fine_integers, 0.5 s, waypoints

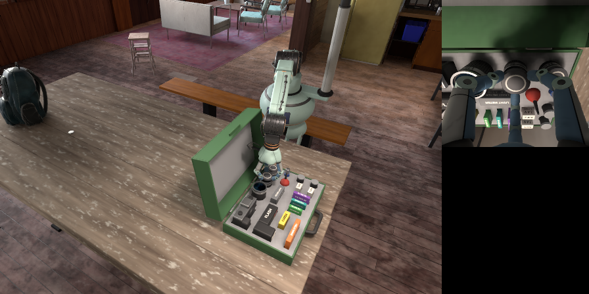R 640 170 98, 0 0 -100, -85 52 0, 43, tips 0 -29 146, 26 15 146, -26 14 146. Base. Camera 1519 444 921, -69 -39 -60, -50 86 1
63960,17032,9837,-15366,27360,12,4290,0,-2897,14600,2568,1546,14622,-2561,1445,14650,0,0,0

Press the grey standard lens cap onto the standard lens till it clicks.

63977,17035,8882,-15264,27430,25,2901,0,-1259,13941,337,305,13556,-356,252,13553,2,7,3
